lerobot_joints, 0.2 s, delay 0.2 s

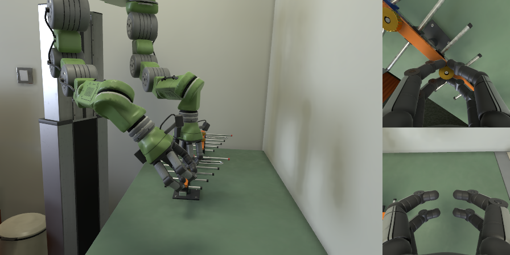R joints 30 -17 79 30 61 -81 51, 607 -335 176, 63 29 -72, 42 -91 0, 22, tips 19 -19 131, 18 19 131, -18 19 131, -18 -19 131. L joints -38 10 52 34 40 -119 -124, 478 -109 120, -1 1 -100, 93 -38 -1, 1, tips 19 8 146, 18 -9 146, -18 -7 145, -18 8 146. Torso joints 802. Base. Camera 907 -942 444, -44 88 -20, 89 45 4
{"right_j1.pos": 29.9, "right_j2.pos": -17.5, "right_j3.pos": 79.5, "right_j4.pos": 30.5, "right_j5.pos": 61.0, "right_j6.pos": -80.6, "right_j7.pos": 51.3, "right_grip.pos": 18, "right_thumb_x.pos": 18.5, "right_thumb_y.pos": -19.1, "right_thumb_z.pos": 130.7, "right_index_x.pos": 18.4, "right_index_y.pos": 19.1, "right_index_z.pos": 130.9, "right_middle_x.pos": -18.4, "right_middle_y.pos": 19.1, "right_middle_z.pos": 130.7, "right_ring_x.pos": -18.4, "right_ring_y.pos": -19.1, "right_ring_z.pos": 130.8, "left_j1.pos": -37.6, "left_j2.pos": 9.8, "left_j3.pos": 52.4, "left_j4.pos": 34.0, "left_j5.pos": 40.3, "left_j6.pos": -119.1, "left_j7.pos": -124.1, "left_grip.pos": 1, "left_thumb_x.pos": 19.2, "left_thumb_y.pos": 8.1, "left_thumb_z.pos": 145.6, "left_index_x.pos": 18.4, "left_index_y.pos": -8.9, "left_index_z.pos": 145.7, "left_middle_x.pos": -18.4, "left_middle_y.pos": -7.0, "left_middle_z.pos": 145.2, "left_ring_x.pos": -18.4, "left_ring_y.pos": 8.2, "left_ring_z.pos": 145.8, "t1.pos": 802.2, "forward.pos": 0.0, "left.pos": 0.0, "turn_left.pos": 0.0}

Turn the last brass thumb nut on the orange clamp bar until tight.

{"right_j1.pos": 29.9, "right_j2.pos": -17.3, "right_j3.pos": 79.3, "right_j4.pos": 30.4, "right_j5.pos": 61.0, "right_j6.pos": -80.5, "right_j7.pos": 51.3, "right_grip.pos": 18, "right_thumb_x.pos": 18.5, "right_thumb_y.pos": -19.6, "right_thumb_z.pos": 130.6, "right_index_x.pos": 18.4, "right_index_y.pos": 19.0, "right_index_z.pos": 131.0, "right_middle_x.pos": -18.4, "right_middle_y.pos": 19.4, "right_middle_z.pos": 130.5, "right_ring_x.pos": -18.4, "right_ring_y.pos": -19.0, "right_ring_z.pos": 130.9, "left_j1.pos": -37.6, "left_j2.pos": 9.9, "left_j3.pos": 51.0, "left_j4.pos": 36.2, "left_j5.pos": 40.9, "left_j6.pos": -120.1, "left_j7.pos": -141.1, "left_grip.pos": 18, "left_thumb_x.pos": 18.1, "left_thumb_y.pos": 20.1, "left_thumb_z.pos": 146.2, "left_index_x.pos": 18.4, "left_index_y.pos": -19.2, "left_index_z.pos": 146.4, "left_middle_x.pos": -18.4, "left_middle_y.pos": -20.4, "left_middle_z.pos": 146.8, "left_ring_x.pos": -18.4, "left_ring_y.pos": 19.9, "left_ring_z.pos": 146.5, "t1.pos": 802.3, "forward.pos": 0.0, "left.pos": -0.1, "turn_left.pos": 0.0}
